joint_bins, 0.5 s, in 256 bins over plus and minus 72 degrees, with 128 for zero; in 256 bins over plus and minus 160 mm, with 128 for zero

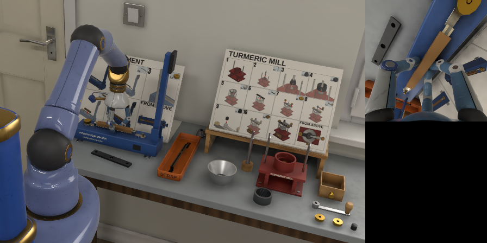R joints -8 47 -1 81 2 57 3, 582 68 60, -9 0 -100, 100 5 -9, 16, tips 0 -22 144, 7 10 142, -8 10 142. Torso joints 494. Base. Camera -833 -613 947, 84 25 -47, 33 -94 9

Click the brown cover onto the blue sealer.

128 126 128 127 128 130 128 148 128 115 128 150 136 129 106 136 129 128 128 128 128
